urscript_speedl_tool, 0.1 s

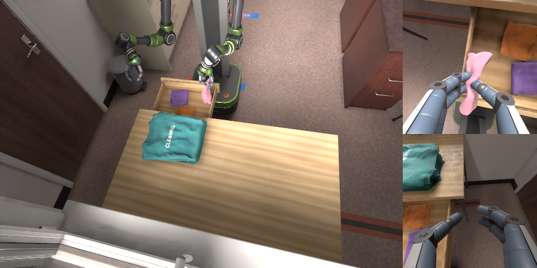R -557 1101 967, -15 72 -68, -98 -2 19, 27, tips 0 -23 146, 12 21 146, -12 22 147. L -93 1170 927, 7 97 -22, -99 10 14, 0, tips 0 7 146, 12 -6 148, -12 -6 147. Base. Camera 2022, -10 89 44, 99 11 0

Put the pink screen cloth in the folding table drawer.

speedl(in_tool([0.000, 0.000, 0.000, 0.00, 0.00, 0.00]), a=5) # right
rq_move(199) # right
set_thumb([0.000, 0.000, 0.000]) # right
set_index([0.000, 0.000, 0.000]) # right
set_middle([0.000, 0.000, 0.000]) # right
speedl(in_tool([-0.010, 0.004, 0.050, 0.09, 0.01, 0.02]), a=5) # left
rq_move(254) # left
set_thumb([0.000, 0.000, 0.000]) # left
set_index([0.000, 0.000, 0.000]) # left
set_middle([0.000, 0.000, 0.000]) # left
set_base([0.000, 0.000, 0.00])
